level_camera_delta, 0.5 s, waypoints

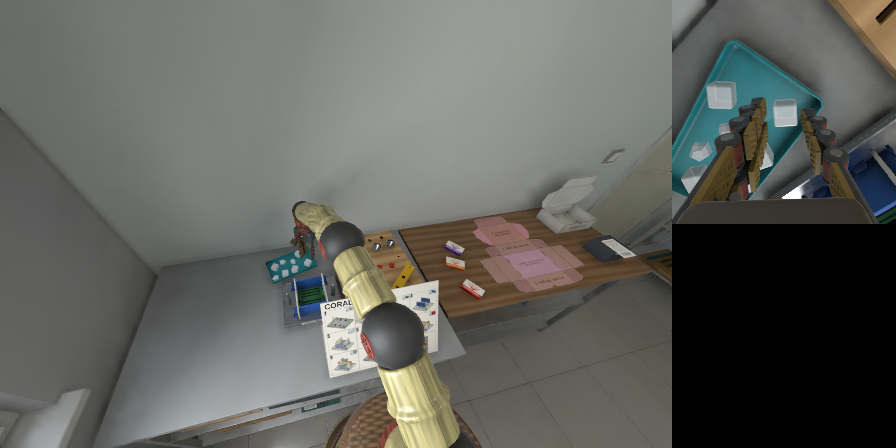R -131 898 714, 0 100 -1, 90 0 -44, 34. Base. Camera 1833, 1 70 72, 100 -1 0

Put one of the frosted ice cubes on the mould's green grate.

R500503500500500500500
